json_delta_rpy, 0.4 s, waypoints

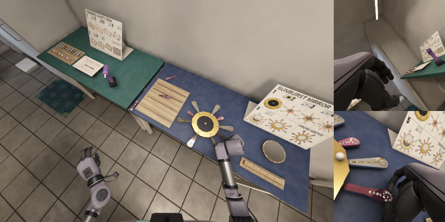R 342 -420 1, -2 2 -100, 50 -86 -3, 12, tips 14 27 109, 22 63 109, 5 45 62, -12 43 56, -28 40 51. L 261 400 144, 63 44 -64, -53 -37 -77, 34, tips 15 -22 125, 23 -72 125, 5 -72 125, -11 -40 66, -27 -38 59. Base. Head 0 66. Camera 220 0 786, 41 0 -91, 0 -100 0

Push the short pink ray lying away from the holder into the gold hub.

{"right": {"position": {"x": 1.0, "y": 2.2, "z": -0.2}, "rotation": {"roll": 0.0, "pitch": -0.5, "yaw": 0.0}, "grip": 0.00, "thumb": {"thumb_x": 4.2, "thumb_y": 17.9, "thumb_z": -8.0}, "index": {"index_x": -1.0, "index_y": -15.5, "index_z": -9.0}, "middle": {"middle_x": 0.0, "middle_y": -0.8, "middle_z": 0.6}, "ring": {"ring_x": 0.1, "ring_y": -0.1, "ring_z": -0.2}, "little": {"little_x": 0.3, "little_y": -0.2, "little_z": -0.1}}, "left": {"position": {"x": 0.1, "y": 0.1, "z": 0.1}, "thumb": {"thumb_x": 0.1, "thumb_y": 0.5, "thumb_z": 0.0}, "index": {"index_x": 0.3, "index_y": 0.0, "index_z": 0.0}, "ring": {"ring_x": -0.1, "ring_y": 0.0, "ring_z": 0.1}, "little": {"little_x": -0.4, "little_y": -0.4, "little_z": -0.6}}, "base": {"forward": 0.1, "left": 0.2, "turn_left": 0.0}}
